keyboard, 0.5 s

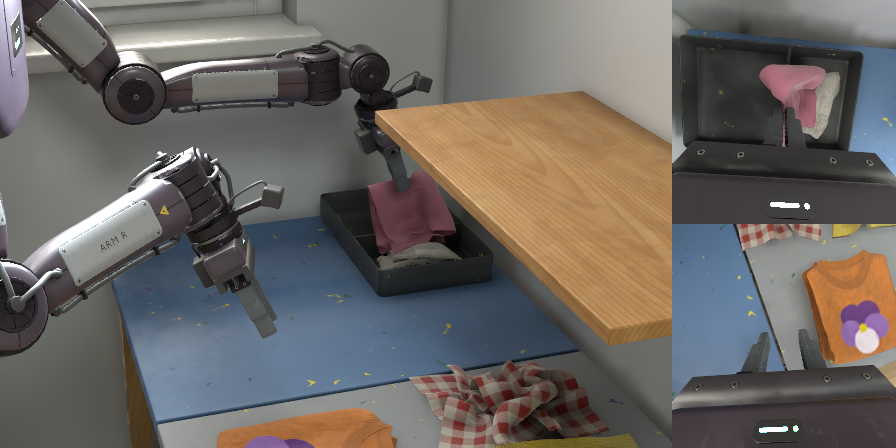R -83 715 1252, 46 88 -11, 5 -15 -99, 36. L 115 711 1708, 32 95 8, 30 -2 -95, 3. Base. Camera 845, 0 42 91, 100 -1 0

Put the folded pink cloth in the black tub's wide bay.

L> a22 f40 w64 i6 q1 l3 x3
